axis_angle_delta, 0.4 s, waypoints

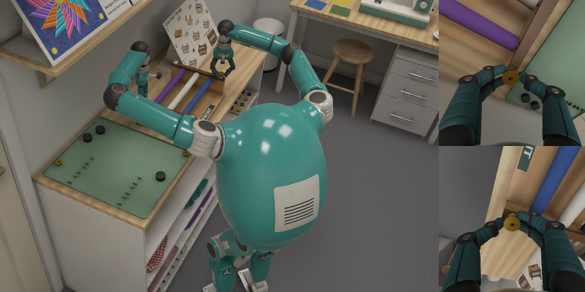R 593 -105 143, 0 -1 -100, 44 90 0, 20, tips 0 -20 145, 12 16 146, -12 18 147. L 547 288 142, -1 0 -100, -92 40 1, 19, tips 0 18 146, 12 -18 147, -12 -18 146. Base. Camera -943 758 1403, 62 -36 -70, -43 -90 8

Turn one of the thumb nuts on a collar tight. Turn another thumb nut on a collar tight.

right position: 0.1 -0.1 0.0; rotation: 0.00 0.00 1.00 43.3; gripper: 3.0; thumb: 0.0 -0.5 0.0; index: 0.0 0.5 0.0; middle: 0.0 0.5 0.0
left position: 0.0 -0.1 0.0; rotation: 0.01 0.00 1.00 43.3; gripper: 3.0; thumb: 0.0 0.7 0.0; index: 0.0 -0.7 0.0; middle: 0.0 -0.5 0.0
base: 0.0 0.0 0.0
